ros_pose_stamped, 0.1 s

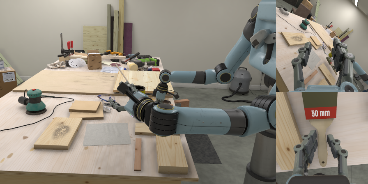R 499 -346 54, 17 1 -99, -14 -99 -4, 25. L 673 254 381, 57 -82 -2, -62 -45 65, 50. Camera 605 1017 660, 1 -94 -33, -100 -2 3
right_pose: {position: {x: 0.4992, y: -0.3456, z: 0.0535}, orientation: {x: -0.994, y: 0.071, z: -0.083, w: 0.012}}
right_gripper: {position: 0.0247}
left_pose: {position: {x: 0.6729, y: 0.2544, z: 0.3811}, orientation: {x: 0.708, y: -0.091, z: 0.472, w: 0.517}}
left_gripper: {position: 0.0497}

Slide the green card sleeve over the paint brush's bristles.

right_pose: {position: {x: 0.4876, y: -0.3674, z: 0.0351}, orientation: {x: -0.994, y: 0.100, z: -0.050, w: -0.004}}
right_gripper: {position: 0.0087}
left_pose: {position: {x: 0.6732, y: 0.2539, z: 0.3807}, orientation: {x: 0.708, y: -0.091, z: 0.473, w: 0.517}}
